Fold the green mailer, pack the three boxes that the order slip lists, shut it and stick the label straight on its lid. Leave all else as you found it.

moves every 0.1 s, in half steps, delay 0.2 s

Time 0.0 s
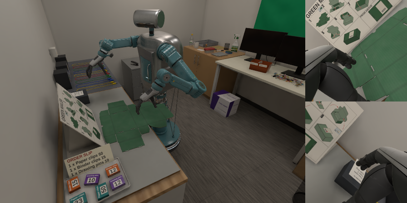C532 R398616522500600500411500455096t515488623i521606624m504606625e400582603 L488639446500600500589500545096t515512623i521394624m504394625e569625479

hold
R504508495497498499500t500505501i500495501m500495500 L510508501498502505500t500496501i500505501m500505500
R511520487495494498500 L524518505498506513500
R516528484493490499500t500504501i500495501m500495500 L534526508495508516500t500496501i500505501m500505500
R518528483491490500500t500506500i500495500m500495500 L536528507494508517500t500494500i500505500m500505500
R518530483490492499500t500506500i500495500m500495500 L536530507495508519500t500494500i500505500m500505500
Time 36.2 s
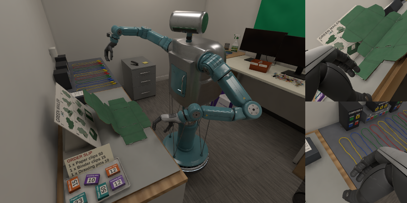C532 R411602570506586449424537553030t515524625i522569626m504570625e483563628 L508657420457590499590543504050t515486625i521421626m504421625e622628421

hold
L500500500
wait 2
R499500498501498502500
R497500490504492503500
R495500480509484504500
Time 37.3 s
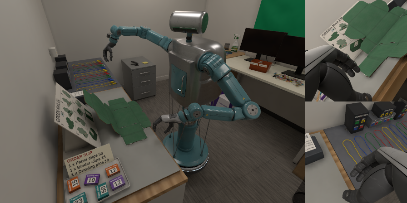C532 R410602565510590457415530544030t515524625i522569626m504570625e479562623 L508657419458591497591542505050t515486625i521421626m504421625e622629422

R494522412525438511500e458510446
R499532400526432510500e453522437
R503542388525426509500e453538428 L500500500e498502501
R511550381521420509500e455550424 Le500498500
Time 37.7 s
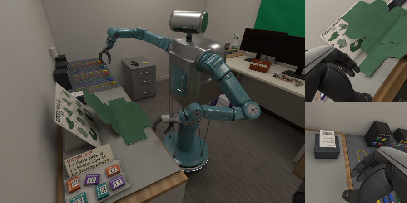C532 R409606549516597481402518509030t515524625i522569626m504570625e469565611 L508657420458591497591542505050t515486625i521421626m504421625e622629422

R523560377517418509500e461560423
R532568377514420508500e467574417
R539572377508422507500e476588417
R545576385503426505500e487592424
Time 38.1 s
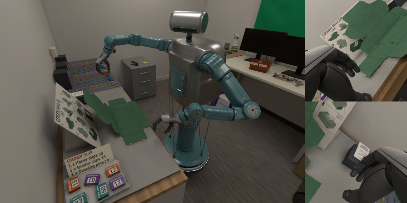C532 R412618524514599506412515455030t515524625i522570626m504570625e461577594 L508657420458591497591542505050t515486625i521421626m504421625e622628422

R550576394497430504500e500594431
R552574404493436504500e511596434
R551574416490444503500e520596443
R550572430490452503500e527590450
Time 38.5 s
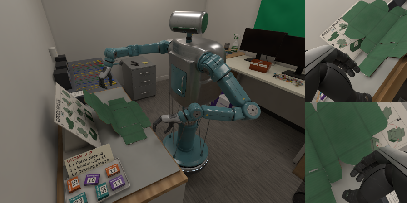C532 R421634501505599513447514416030t515524625i522570626m504570625e460597578 L508657419458591497591542505050t515486625i521421626m504421625e622628422

R547564441489460501500e533580456
R542556453489468501500e535570464
R537550463489474501500e534560471
R529542474491480500500e531548478
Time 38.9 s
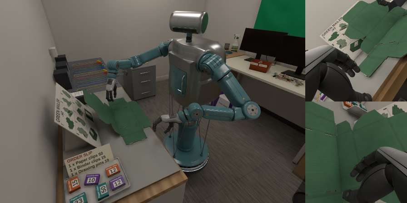C532 R431648486501600506477506403030t515524625i522570626m504570625e467615568 L508657419458591497591542505050t515486625i521421626m504421625e622628422

R521532481493486499500e522534483
R514520488496492500500e515522489
R506510494498496501500
hold
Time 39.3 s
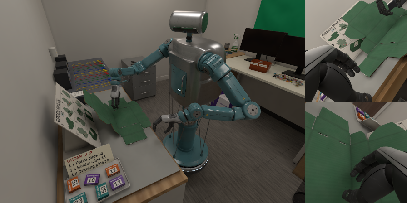C532 R437656480500600500491500400030t515524625i522570626m504570625e472623565 L508657420458591497591542505050t515486625i521421626m504421625e622629422

hold
hold
R501504502t500506500i500493500m501495501 L482502538500492500500t500501500i500499500m500499500
R501508502 L463504573500484500500
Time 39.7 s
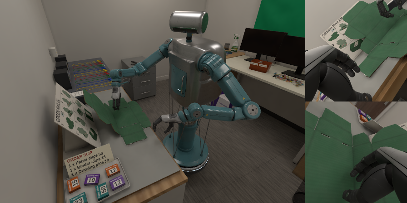C532 R438657480500600500492500400030t515524625i522570626m504570625e472623564 L508657420458591497591542505050t515486625i521421626m504421625e622629422

R499510503t500506500i500493500m500495500 L454500590500480500500
R498508501t500505499i500493499m500494499 L454500590500480500500
R500508500t500505500i500493500m500494500 L454502590500480500500
R503510501t500504500i500494500m500495500 L456502589500482500500e435544612
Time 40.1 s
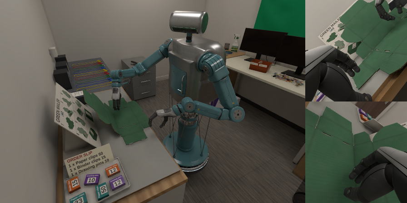C532 R438659480500600500492500400016t516531625i522561626m504563625e472624565 L499658436459591492589542517051t515486625i521420626m504420625e610647444

R501510502t500504500i500494500m500495500 L456500589500482500500e440526582
R500510500t500505500i500494500m500494500 L455502587500480500500e442516556
R500510500t499505500m500494500 L455502587500480500500e438512542
R501510502501500497500t499505500m500494500 L459502583500482500500e440508532
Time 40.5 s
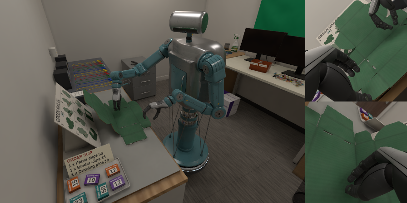C532 R438661480500600500492500400004t516536625i522554626m504556626e473624565 L490658455460591487586542530051t515486625i521420626m504420625e596654463

Rt500505500 L474500551e460504515
Rt501507498i499495498m500497499 L489500518500496500500e486502503
Rt501513495i499491496m500496497
Rt501513495i499490496m500496498
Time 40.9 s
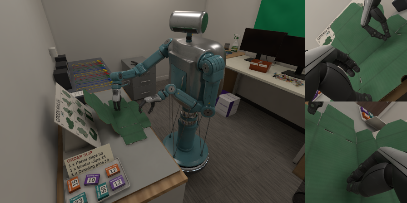C532 R438662481501600500492500400000t515541625i522551626m504551626e473624565 L484658467462591483583542537051t515486625i521420626m504420625e588655467

R500500500t501509497i499493497m500497499
R500504500t501502499i499497499m500500501 L502504499
R500518500m501500500 L502518499e506500478
R500532500t501502499i500498499m500500499 L500532500e507500459
R500532500 L499536498e504500454
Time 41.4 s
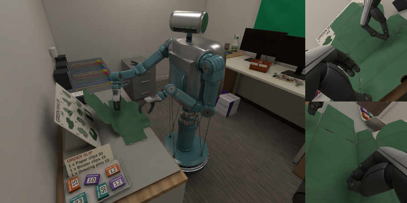C532 R438663480501600500492500400000t514542624i522551626m504550625e474625565 L484659467462591483583542537051t515486625i521420626m504420625e588655466

R500524500 L499534498e503500460
R500520500m500499500 L500528500e500498468
R500520500t501508497i499494498m500498499 L498520501e498498476
Rt503519492i498487494m501494497 L491512496e490500478
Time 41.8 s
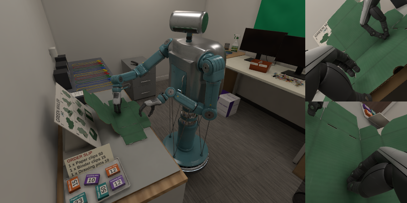C532 R438668480501600500492500400000t515541624i522551625m504550624e475626564 L484667467462591483583542537051t515486625i521420626m504420625e588655457

Rt504528487i497482491m501492496 L484504493e484500479
R501520502 L482498492e483500486
L484492493e483502491
L484484493e480502488
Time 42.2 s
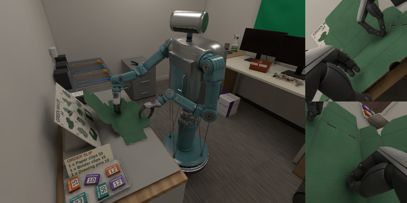C532 R438668480500600500492500400000t514544623i522548624m505548624e475626564 L482668466462591483583542537051t515486625i521420626m504420625e585655453

L484474493e476498481
L484464493t501496500e468496476
L482456492t501493500e463496484
L474452490t501491500e457496490
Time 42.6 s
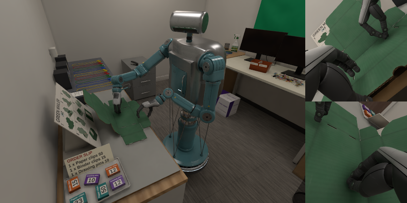C532 R438668480500600499492499400000t514545623i522548625m505548624e475626564 L480665465462591483583542537057t514492624i521420626m504420625e580654450

R501520506 L465452487t502490500e448492481
L459456484t503489500e440488472
L453466483t504488500e445486476
L450478480t504488499e452488488
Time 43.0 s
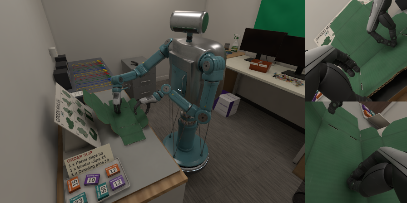C532 R438668479500600499492499400000t514545623i522549625m505549624e475626564 L475656462462591483583542537057t513492624i521420626m504420625e570653446

L446486478t504489499e457488490
L445498476e459484477
L446506478e463480470
L449518478e471484477
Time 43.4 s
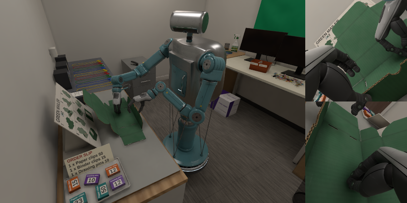C532 R438668479500600499492499400000t514545623i522549625m505549624e475626564 L465651458462591483583542537050t515485624i521420626m504420625e560650442

L455522482
L474516490t502495500
L492504498
L507494505t501496500
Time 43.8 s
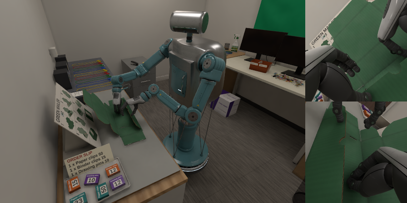C532 R438668479500600499492499400000t514545623i522549625m505549624e475626564 L456655454462591483583541537049t516484624i521420626m504420625e556647440

L519486510t500495500i500504500m500504500
L526486513t499495500i500505500m500505500
L527490512502500499500t499500500i500506500m500505500
L522500511513500495500t499502500i500507500m500505500
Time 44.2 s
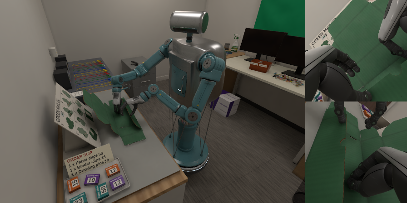C532 R438668479500600499492499400000t514545623i522549625m505549624e475626564 L458653455462591483583542537045t516482624i521422626m504422625e557648440

L517510509525498491500i500507500m500505500
L515516510530498488500i500507500m500505500
L515516510531498485500i500507500m500505500
L514516508532498487500i500507500m500505500
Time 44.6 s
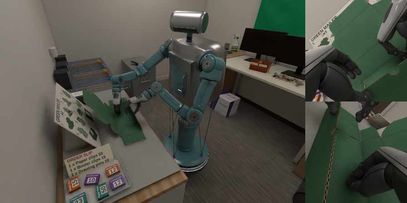C532 R438668479500600499492499400000t514545623i522549625m505549624e475626564 L463653458466594494584533542039t515483624i521431626m504429625e559649441

L512516509532498487500i500507499m500505500e503500498
L512516509532500487500i500507499m500505500e502496487
L513514507530500488500i500506500m500505500e504496486
L514516508530498488500i500505500m500506500e505498488
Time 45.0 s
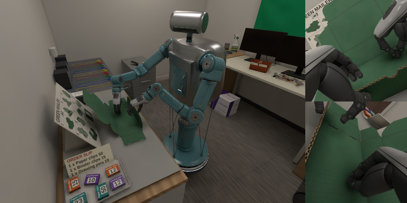C532 R438668479500600499492499400000t514545623i522549625m505549624e475626564 L467656461475596516586514549032t515484624i521439625m504435626e560649441

L512514509527498487500i500505500m500506500e505498493
L507510505516498491500i500506500m500506500
L502504499505500497500m500506500
Lm500506499
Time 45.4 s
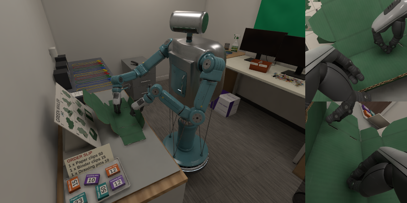C532 R438668479500600499492499400000t514545623i522549625m505549624e475626564 L470659463483592535586496550024t515483624i521446626m504442626e561649440

Lt500495500i500503499m500501499
Lt501486498i500506497m500502498
Lt500494500i501500500m500502500
Lt500495500i501500500m500499500
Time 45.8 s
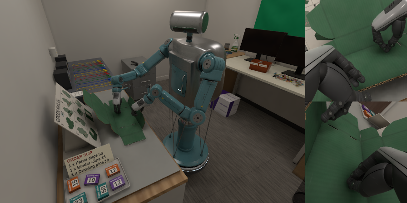C532 R438668479500600499492499400000t514545623i522549625m505549624e475626564 L470659463484592536586495550017t515481624i521451625m504447625e561649439

Lt501488498i499506498m500502499
Lt502476493i498514493m501507497
Lt502473490i498517491m501509496
L497502499t501481494i499513494m500505498
